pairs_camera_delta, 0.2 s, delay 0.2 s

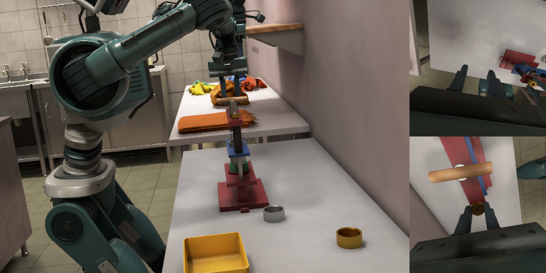R 79 -107 1416, 11 97 22, -99 8 14, 26. L 118 -252 1613, 11 97 22, 1 22 -97, 42. Base. Camera 496, -11 -97 -22

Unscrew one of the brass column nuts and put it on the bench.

R: position x=+1 y=+0 z=-1 rotation rx=-0.9 ry=-5.8 rz=-1.1 grip=-25 | L: position x=+0 y=+0 z=-1 rotation rx=+0.1 ry=-0.1 rz=+0.0 | base forward=+0 left=+0 turn_left=+0.0
